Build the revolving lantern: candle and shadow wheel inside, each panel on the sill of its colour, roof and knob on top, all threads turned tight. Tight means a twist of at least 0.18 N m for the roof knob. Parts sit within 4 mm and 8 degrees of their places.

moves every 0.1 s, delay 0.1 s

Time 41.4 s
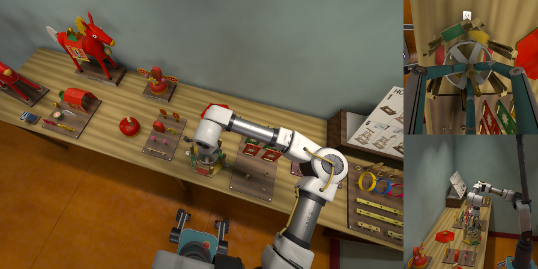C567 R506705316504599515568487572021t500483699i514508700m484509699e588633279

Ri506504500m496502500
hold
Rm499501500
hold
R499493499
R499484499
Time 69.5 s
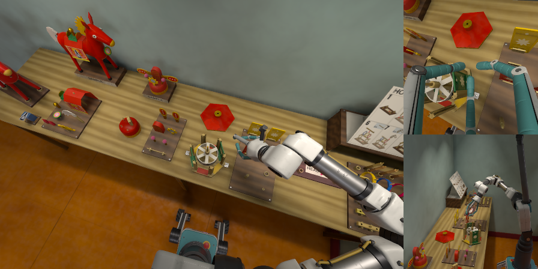C567 R543687323470578555579552467024t500482699i516509700m484509700e632635223

R553500501503475504500e514532458
R553500497503475503500e510527465
R552500493503475503500e507521471
R551500490503475503500
R551501487503475504500
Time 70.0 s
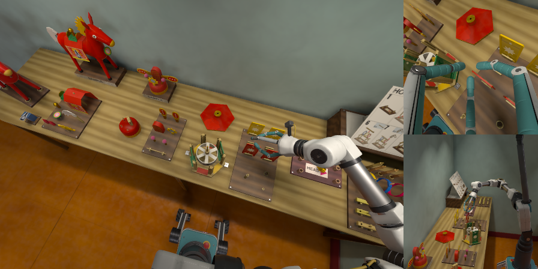C567 R563687322450575543582557496024t500482699i516509700m484509700e636645209

R549503485502475504500
R546507485502477504500
R539512486502480503500
R531518488501484502500
R522521491501488501500
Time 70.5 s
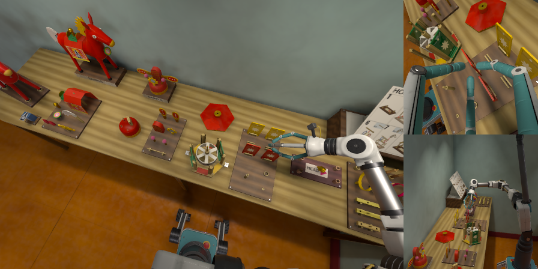C567 R581690316435571527576561522024t500482699i516509700m484509700e636650207

R512519495
R505514497
hold
hold
R499500499
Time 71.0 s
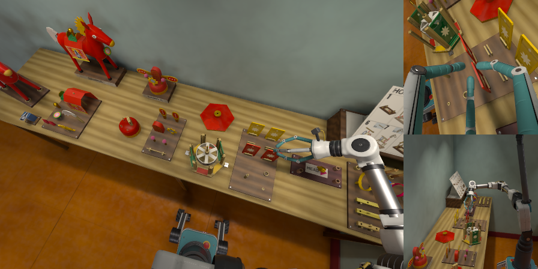C567 R585696314432570522573561529024t500482699i516509700m484509700e636651208

hold
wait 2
R499504499
R499511499
R499518499
R499522500
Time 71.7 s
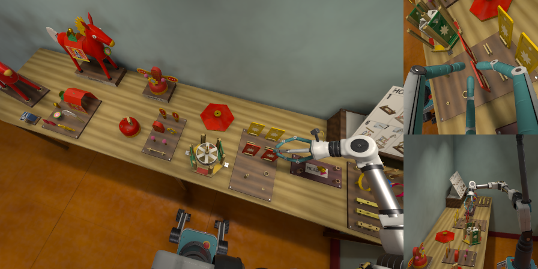C567 R585699314433571522574561529024t500482699i516509700m484509700e636652207

R499520500
R499515499
R499509499
hold
hold
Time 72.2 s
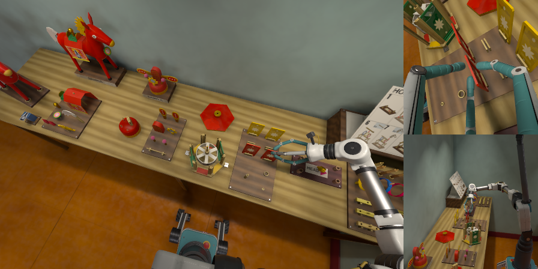C567 R585706314433570522574561529024t500482699i516509700m484509700e636654207

Rt500502500i497498500m504498500
Rt500505500i495497500m505497500
Rm505497500
Rt500505500i495497500m505497500
Rt500505500i495497500m505497500
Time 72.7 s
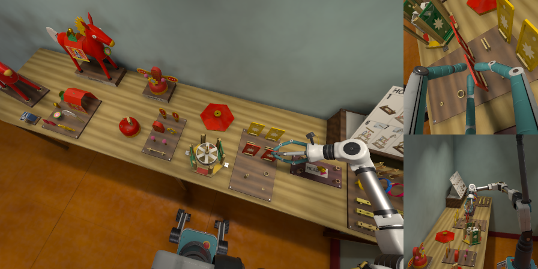C567 R585706314433570522574561529013t500486699i511507700m489506700e636654207

Rt500505500i495497500m505497500
Rt500505500i495497499m506497499
Rt500501500i498499499m503499499
Rt500506497i489494495m510495495
Rt500512494i481489491m518491491
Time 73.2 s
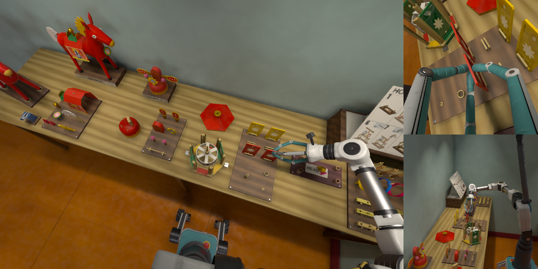C567 R585706314433571522574561529005t500491700i509505700m493503700e636654207

Rt500517493i475486488m523488489
Rt500515494m521490490
hold
hold
R498492500m521491490
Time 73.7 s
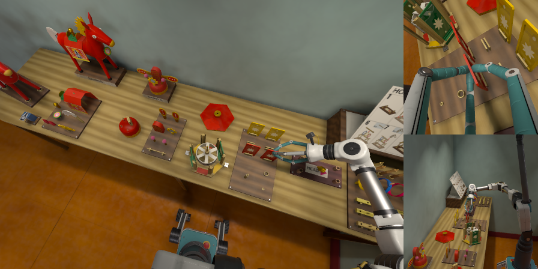C567 R585706314433571522574561529000t500494698i507504699m495501698e636654207

R498484499e500494503
R498474499
R496466499
R489458497
R478452495500499501500
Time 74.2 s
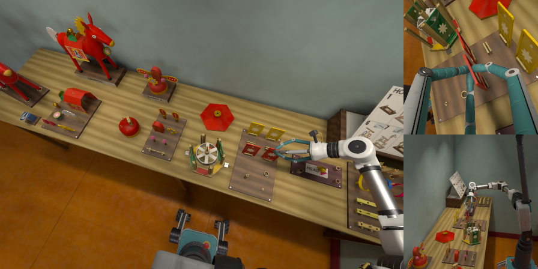C567 R584697313433570522574561529000t500494698i507504699m495501698e636651207

R464451492m522492491
R452453489500499502500
R442460486500500502500
R436466485501500502500e499490502
R433473484501500502500
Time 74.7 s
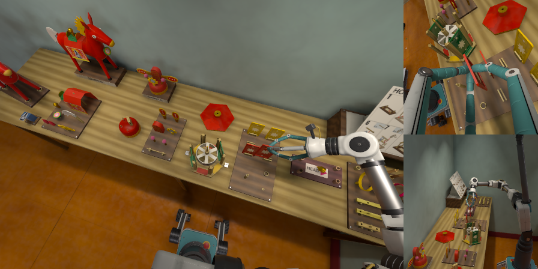C567 R566680310431569522572563529000t500494698i507504699m495502699e636647208

R431476484501500503500
R430479483m522493490
R429480484501500503500
R429480483501500503500
R429481483501500503500e495489521
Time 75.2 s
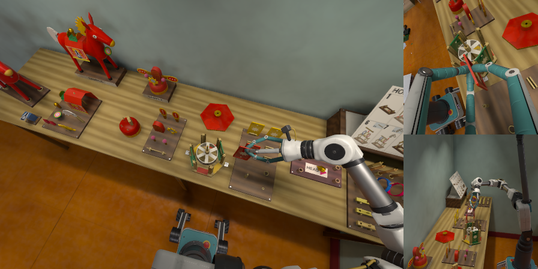C567 R542673305430567523571564530000t500494698i507504699m495502699e635645212

R429481483501500503500e493486525
R429482483501500503500e491483528
R432486484e490484530
R436491485501500503500t501513495i476486488m522494490e488484530
R446500487
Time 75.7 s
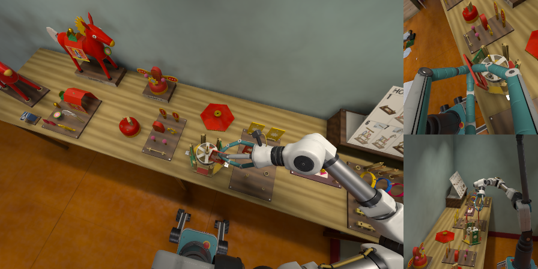C567 R513665299427564524569566530000t500494698i507504699m495502699e631637225

R457508489
R472513492
R484514495
R492510497
hold
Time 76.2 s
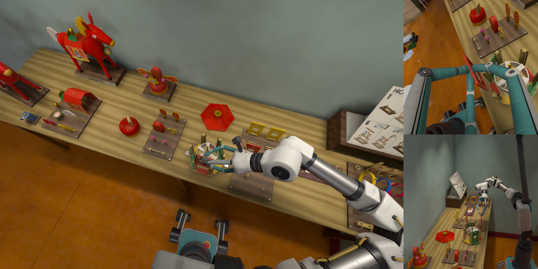C567 R502670296426563524568567530000t500494698i507504699m496502699e629635232

hold
hold
Rt501512496m522495491
hold
R499499500t500514494m521489489
R499500501501501499500
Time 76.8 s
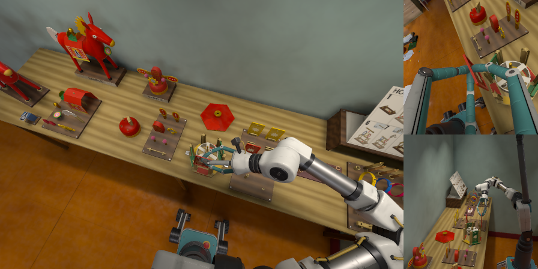C567 R501670296426563524568567531000t500494698i507504699m496502699e629635232

R500500502502503498500i477487489
R500501502503504497500
R500501502
R500503501502502498500
R500504500
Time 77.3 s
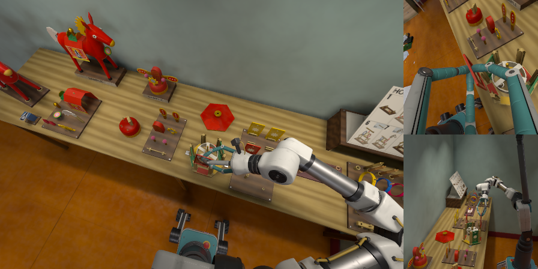C567 R502671297429564528570565530000t500494698i507504699m495501699e629634231

R500505499
R500505499
R501505499
R501506499
R501507498
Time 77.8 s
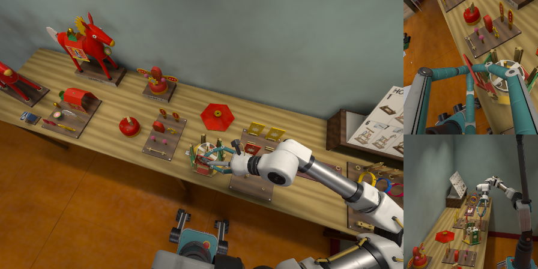C567 R503673297429564529571564530000t500494698i507504699m495501699e630635231

R500509498499500499500
R496510500499500497500
R492511501498500494500
R489513502498500492500
R489516503497500492500e489487519
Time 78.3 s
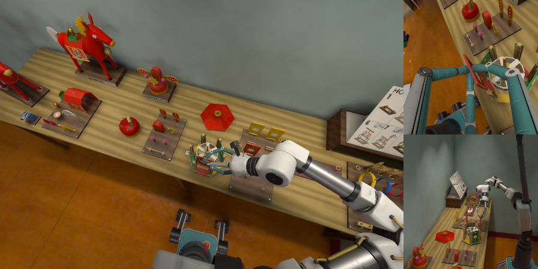C567 R502677297432567528573562529000t500494698i507504699m495501699e628634234

R491524502498500494500
R495531501499500496500i477486489m522491490
R497539499
R498543499
R499544499
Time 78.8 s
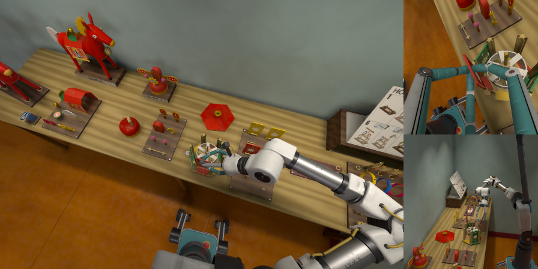C567 R500689298436572527577558528000t500494698i507504699m496501699e626634239

R499541499e502516502
R499533498
R498525498
R498518499
R499513499
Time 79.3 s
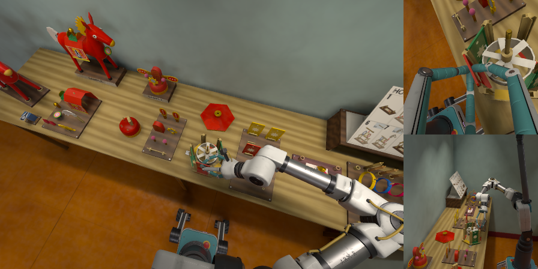C567 R500703298436572527577558528000t500494698i507504699m496501699e626639241

R499508499
hold
hold
Ri476487489m521489490
hold
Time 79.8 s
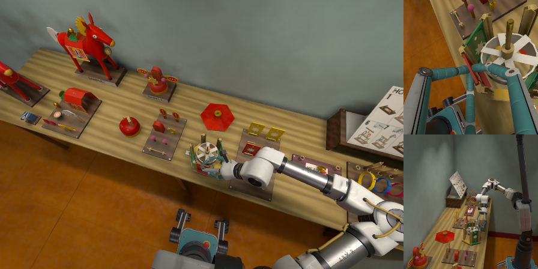C567 R500706298436572527577558528000t500494698i508503699m496501699e626640241

hold
Rt500512495i479489490m518491491
Rt500503498i490496495m507498496
Rt500492501i503503499m494505500
Rt500489502i508506500m489508501
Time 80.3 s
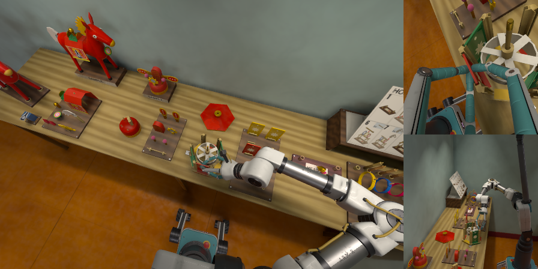C567 R500706298436572527577558528001t500492698i508503699m495501698e626640241

Rt500489502i508506501m488509502
Rt500495501m492506501
Ri502501500m498501500
Rt500501500
R499495500i499500500m501499500
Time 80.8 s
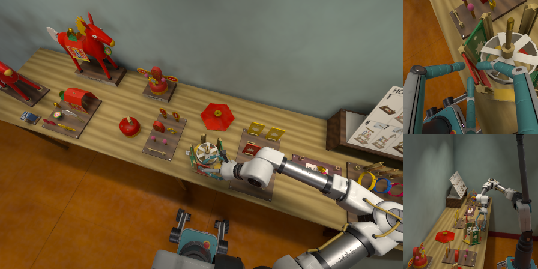C567 R500706298436572527577558528024t500482700i516509699m484509699e626640241

R499489500
R500478500
R501466499499501500500
R507456500498503501500i501500500
R515451501495505503500
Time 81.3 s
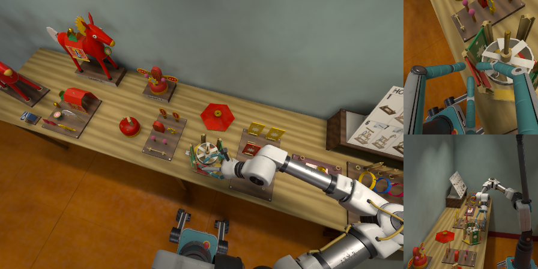C567 R501699298436572527577558527023t500482699i515509699m484509699e626638240

R526455502492507505500e514499468
R536464503489509507500e517506461
R544476504487512509500e519513455
R550488505485513510500
R553497507484514510500
